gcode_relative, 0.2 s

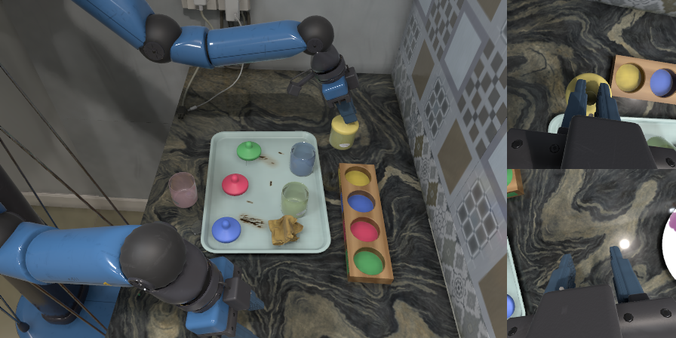R 564 -299 150, 50 0 -86, 0 -100 -1, 45. L 755 204 142, 46 0 -89, -2 -100 -1, 16. Base. Camera 588 -517 752, -6 66 -75, 100 8 -1

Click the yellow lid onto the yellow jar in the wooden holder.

T2 G91 G1 X17.7 Y-41.0 Z7.7 A0.0 B-0.1 C-3.2 S0.0
